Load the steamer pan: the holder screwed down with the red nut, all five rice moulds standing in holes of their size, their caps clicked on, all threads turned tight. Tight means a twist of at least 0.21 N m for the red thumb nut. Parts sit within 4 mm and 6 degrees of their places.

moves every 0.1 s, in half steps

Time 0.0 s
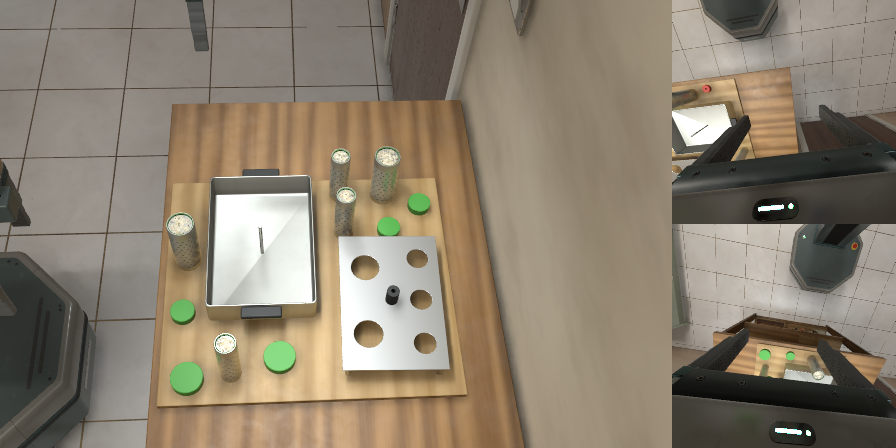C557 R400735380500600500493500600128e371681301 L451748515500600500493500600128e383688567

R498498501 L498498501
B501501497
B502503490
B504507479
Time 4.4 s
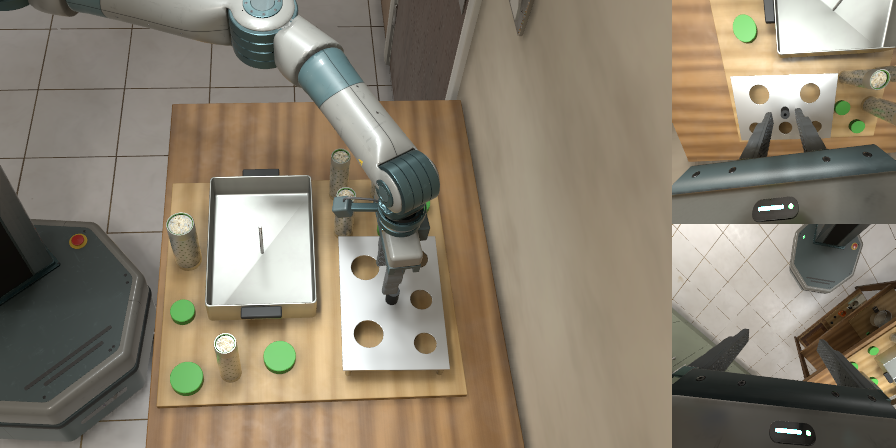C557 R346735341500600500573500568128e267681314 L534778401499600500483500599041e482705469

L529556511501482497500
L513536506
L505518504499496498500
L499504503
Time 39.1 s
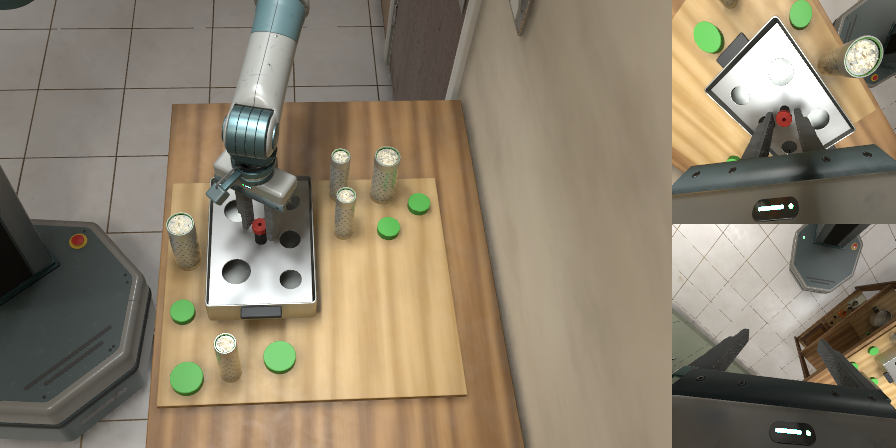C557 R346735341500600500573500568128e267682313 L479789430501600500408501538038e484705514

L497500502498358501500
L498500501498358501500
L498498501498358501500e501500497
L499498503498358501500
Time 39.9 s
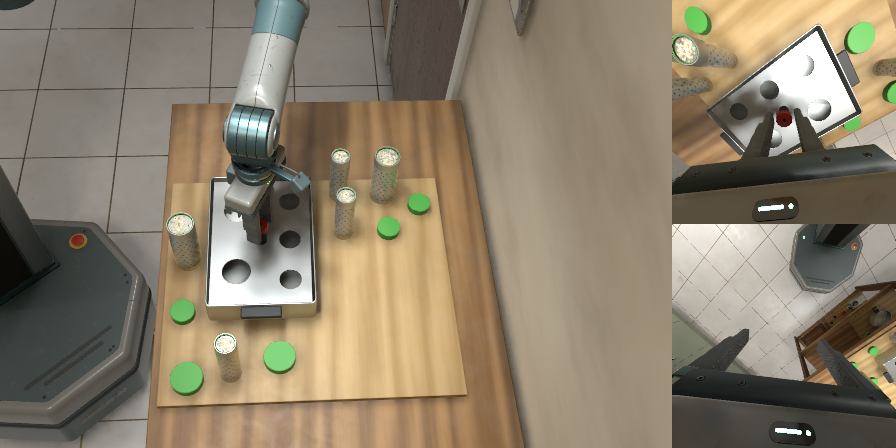C557 R346735341500600500573500568128e267682313 L479789430500600500471500404038e484707514

L498498501499358498500
L498498501497358499500e500500500
L498500501497358499500
L498498501498358501500
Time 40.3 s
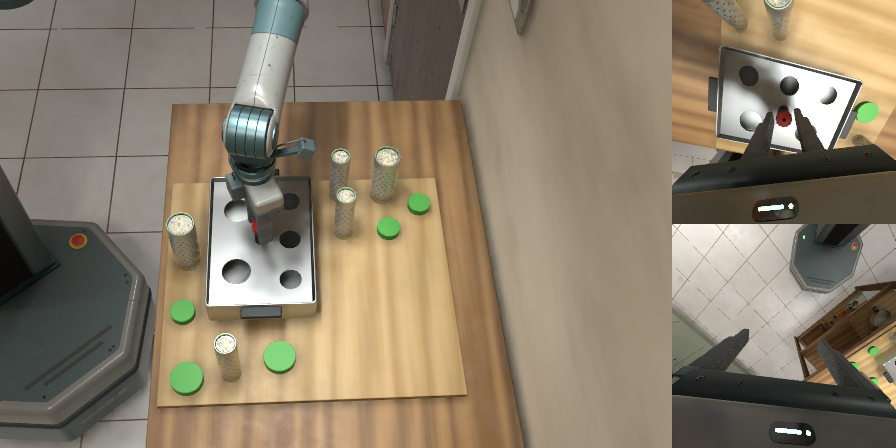C557 R346735341500600500573500568128e267681313 L479789430501600499551499414038e484708514

L498500501500372500482
L498498501500450500500e501498495
L498498501500538500500
L498498501500604500500
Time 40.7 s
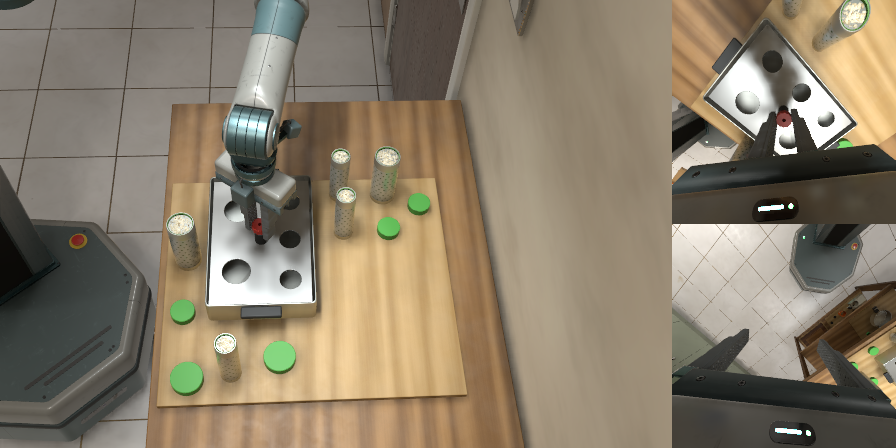C557 R346735341500600500573500568128e267682313 L479789430501600500580499440027e484708514

L498498501502632499500
L498498501502640499504e501492495
L498498501502642499500
L498498501502642499500
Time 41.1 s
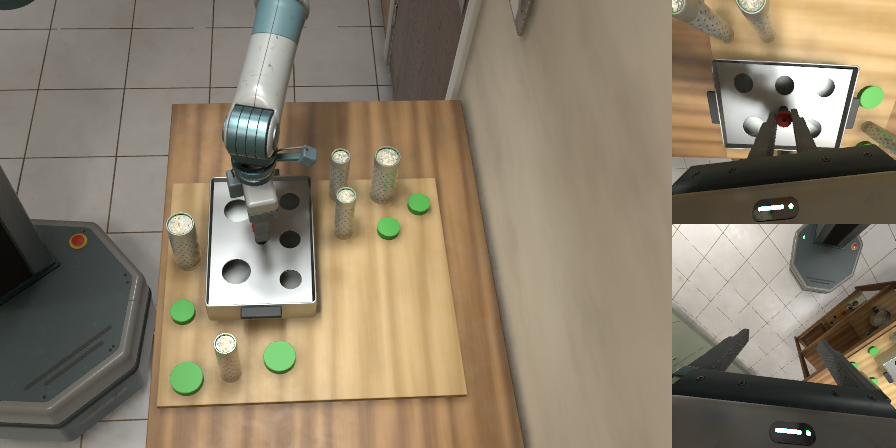C557 R346735341500600500573500568128e267682313 L479789430501600500514500401027e484707514

L498498501502642499500
L498498501502642499500
L498498501502642499500e501494495
L499498503502642499500
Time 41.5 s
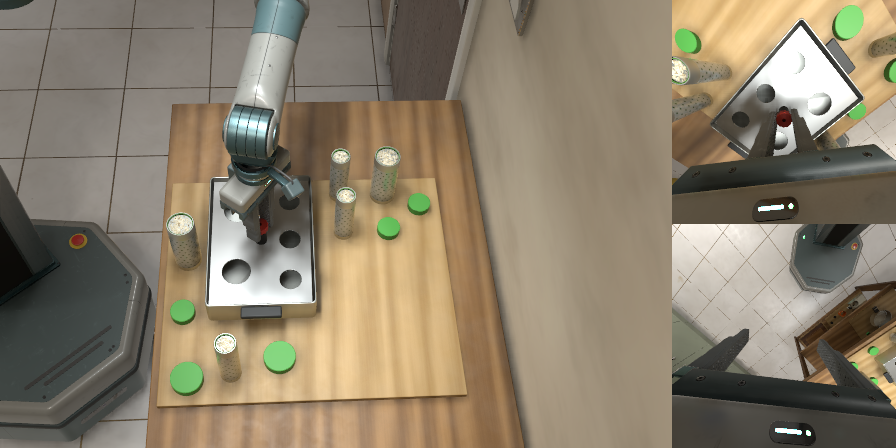C557 R346735341500600500573500568128e267682313 L479789430501600499436500423027e484707514

L499498503502642499500
L499498503502642499500
L499498503502642499500e501492495
L499498503502642499500
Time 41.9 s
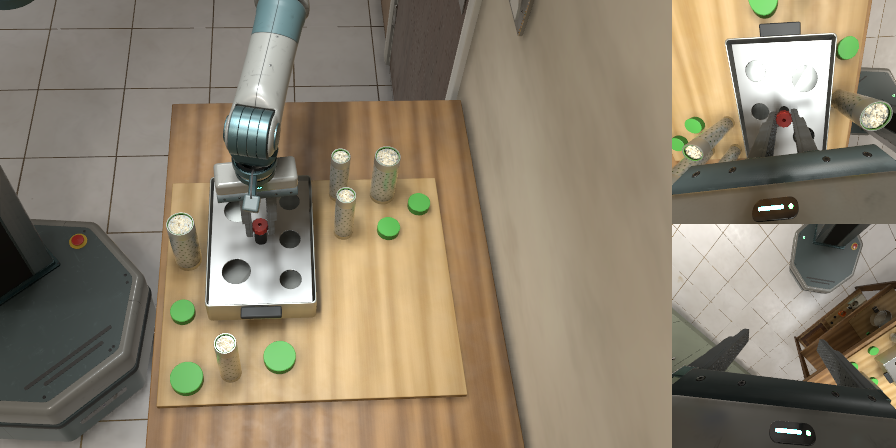C557 R346735341500600500573500568128e267682313 L479789430500600499400500495027e484706514

L499498503501644497500
L499498503501644497500
L499498503501642497500e501496490
L499498503501642497500
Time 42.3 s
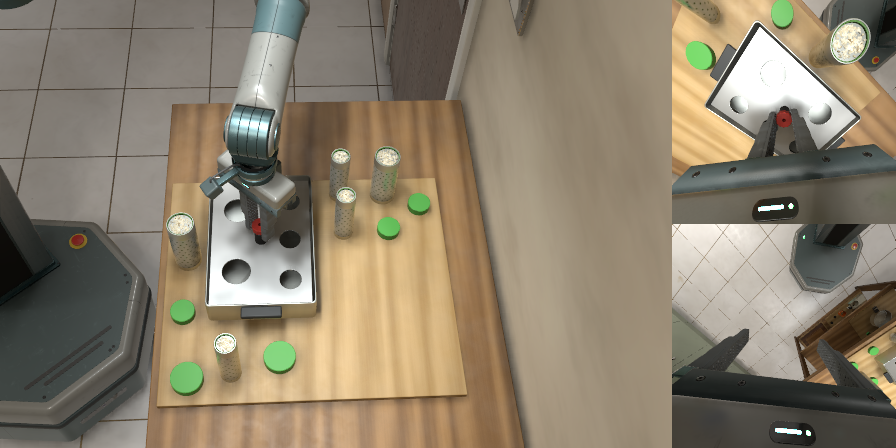C557 R346735341500600500573500568128e267681313 L479789430500600499430500571027e484706514

L499496503501642497500
L499496503501642497500
L499496503501642497500e501494495
L498496501501642497500
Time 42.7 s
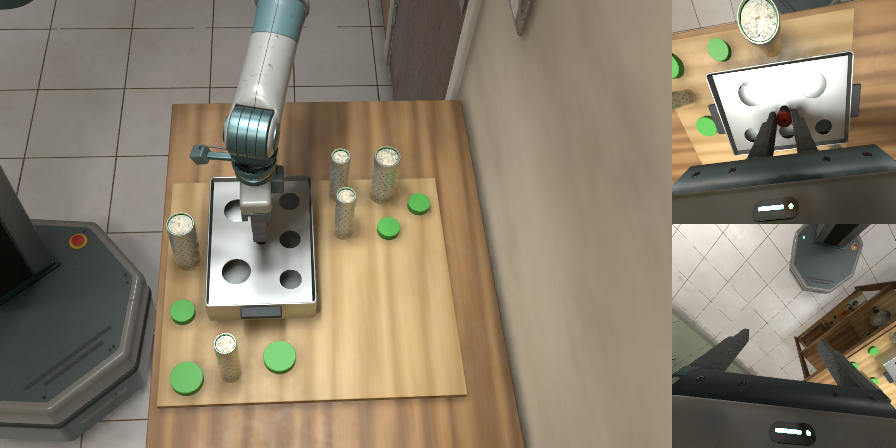C557 R346735341500600500573500568128e267682313 L479789430500600500505500600027e484705514

L498496501502642499500
L498496501502642499500e502494492
L498496501502644499500
L499496503502644499500
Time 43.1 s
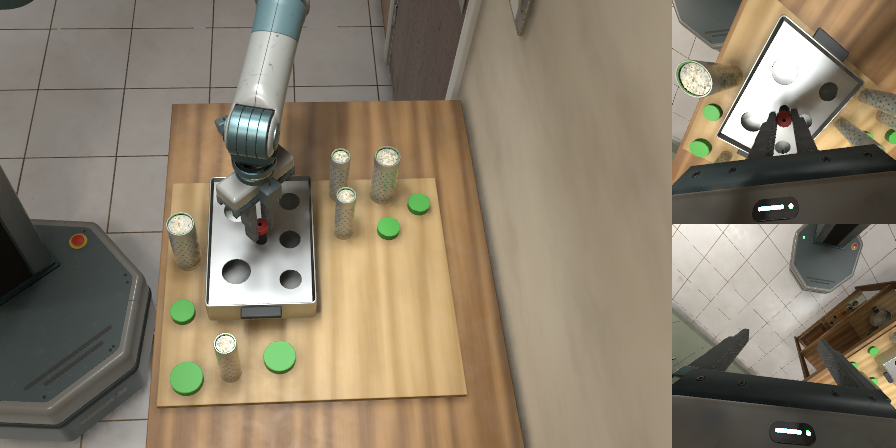C557 R346735341500600500573500568128e267682313 L479789430500600499570500571027e484704514

L499496503502636499500e503496494
L499496503501596497500
L498496501501552497511
hold
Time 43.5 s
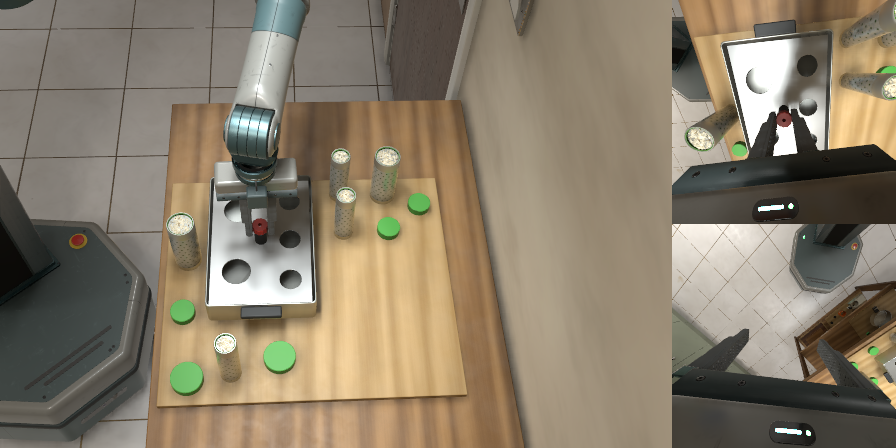C557 R346735341500600500573500568128e267682313 L479789430500600499600500507031e484704514

hold
hold
hold
hold
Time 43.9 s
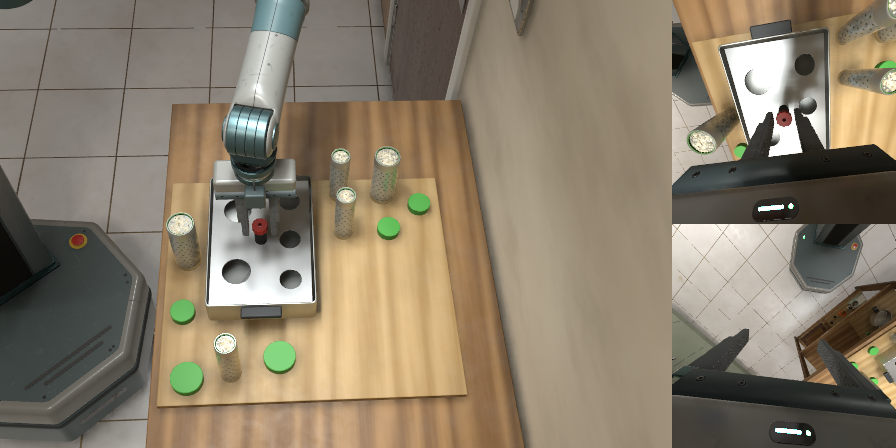C557 R346735341500600500573500568128e267682313 L479789430501600500600499505038e484704514

L499498503500452500500
L499498503500406500500
L498498501498372501500e501502495
L498500501498362501500
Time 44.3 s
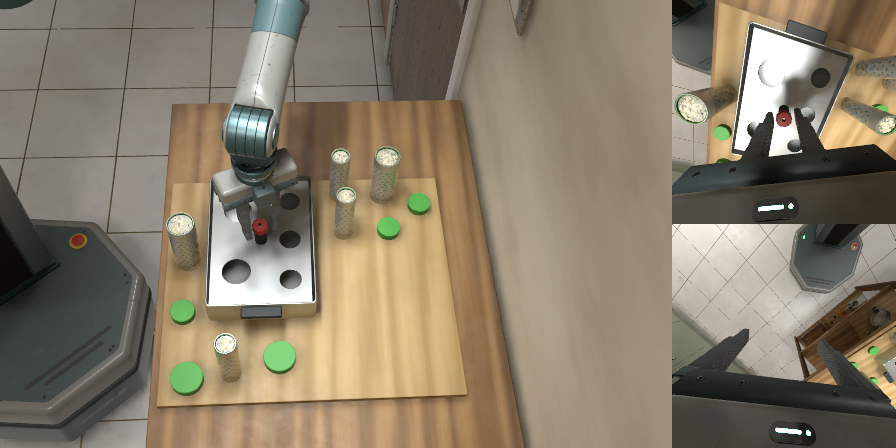C557 R346735341500600500573500568128e267682313 L479789430501600500584499554038e484704514

L498500501498360501500
L498498501498358501500e501504497
L498498501498358501500
L498498501498358501500
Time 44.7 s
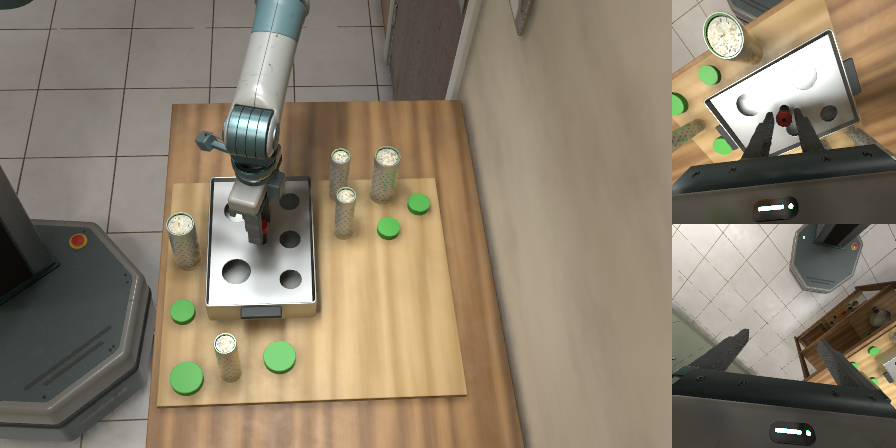C557 R346735341500600500573500568128e267682313 L479789430501600500517500598038e484705514

L498498501500358500500e501502495
L499498503500358500500
L498498501498358501500
L498498501498358501500e501502497
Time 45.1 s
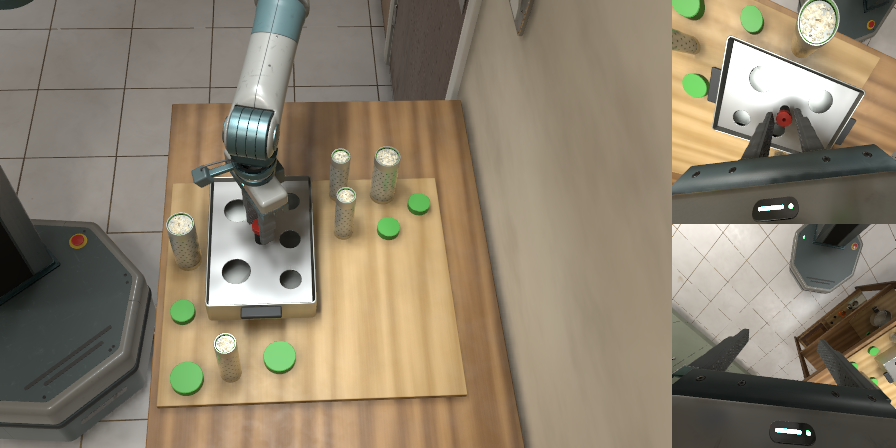C557 R346735341500600500573500568128e267682313 L479789430501600500439500579038e484705514

L498500501498358501500
L498498501499358498500
L498498501499358498500
L497498502497358499500e500504500
